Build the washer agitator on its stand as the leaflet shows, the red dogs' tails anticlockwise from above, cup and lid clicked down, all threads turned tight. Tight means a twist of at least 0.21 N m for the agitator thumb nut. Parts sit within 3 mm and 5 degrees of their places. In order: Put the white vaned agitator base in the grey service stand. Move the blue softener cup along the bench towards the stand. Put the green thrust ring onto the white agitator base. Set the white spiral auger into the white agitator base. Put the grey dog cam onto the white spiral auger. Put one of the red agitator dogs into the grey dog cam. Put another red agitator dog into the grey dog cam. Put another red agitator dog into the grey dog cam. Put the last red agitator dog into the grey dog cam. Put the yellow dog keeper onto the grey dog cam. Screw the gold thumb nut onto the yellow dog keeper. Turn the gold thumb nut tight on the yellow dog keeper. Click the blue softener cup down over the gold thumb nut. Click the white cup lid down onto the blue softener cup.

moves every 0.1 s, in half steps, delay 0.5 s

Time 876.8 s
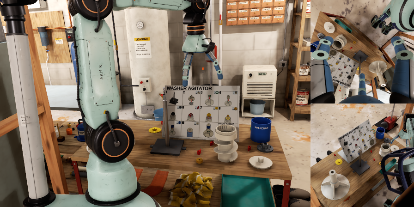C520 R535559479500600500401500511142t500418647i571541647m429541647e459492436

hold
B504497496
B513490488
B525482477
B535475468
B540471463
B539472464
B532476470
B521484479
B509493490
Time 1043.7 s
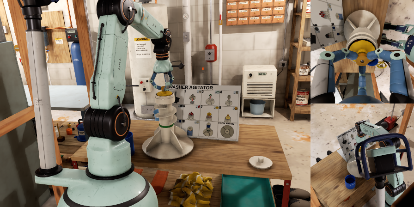C520 R506592557500600500429500430025t500479631i518510631m482511632e469499485

R500500500500616500500
R500500500500616500500
R500498500499616502500
R500498500499616502500
R502500501498616499500
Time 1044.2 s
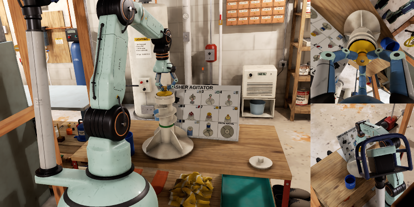C520 R506592557500600500402500522025t500480632i518509632m482511632e468498485

R502498501498614499500
R500498500500616500500
R501500498500616500500
R501498498500616500500
R502498501500616500500
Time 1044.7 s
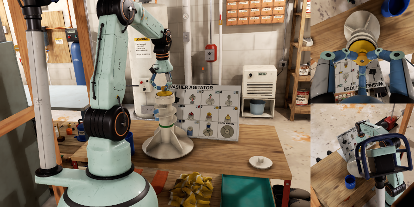C520 R506592557500600500476500597024t500480632i518509632m483510632e468498485

R502500501500616500500
R501500498500616500500
R501498498500616500500
R500498500500614500500
R500498500500614500500i492498496
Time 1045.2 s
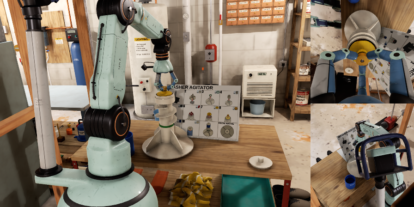C520 R506592557500600500575500566024t500480632i518509632m483510632e469499485

R501500498500614500500
R501500498498614499500
R500498500498616499500
R500498500500616500500
R501498498500614500500
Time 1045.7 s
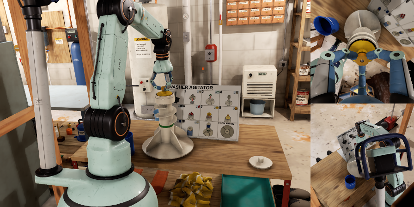C520 R506592557500600500593500462024t500480632i518509631m482510632e469498485

R501498498500606500500
R500500500500568500500
R500498500500524500500
hold
hold
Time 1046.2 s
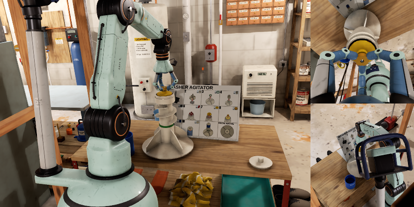C520 R506593557500600500509500400024t500480632i517509631m482510632e469498485

hold
Rt500503498i496498498m504496497
hold
hold
Rm505496497
R500498500
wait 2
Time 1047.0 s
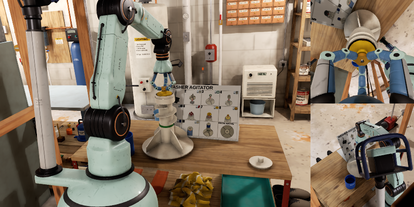C520 R506592557500600500479500402025t500480632i517510632m481510632e469498485

R500498500500496500500t500502499i498499499m503498498
R500498500500486500500t500499500i499500500m501500500
R500498500500446500500t500498500i502501500m498501500
R500498500500406500500t500496500i504502500m497502500
R500498500500390500500
R500500500500386500500
R500500500500384500500t500499500m499501500
R500500500502384501500i501501500
R500500500502386501500m500501500
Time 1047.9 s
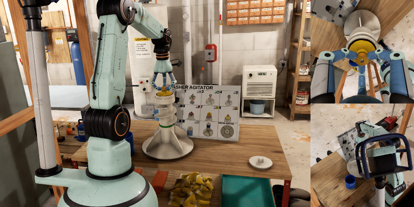C520 R506592557500600500519500402030t500477632i519511632m479510632e469498485

R500500500500386500500m500501500
R500500500500386500500
R500500500500386500500
R500500500500386500500
R500500500500386500500
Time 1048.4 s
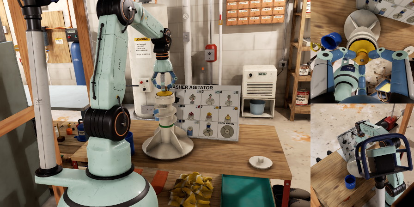C520 R506592557500600500592500461034t500475632i522512632m478512632e468498485

R500502500500384500500
R500500500500384500500
R500500500499386502500
R500500500499384502500
R500500500502384501500
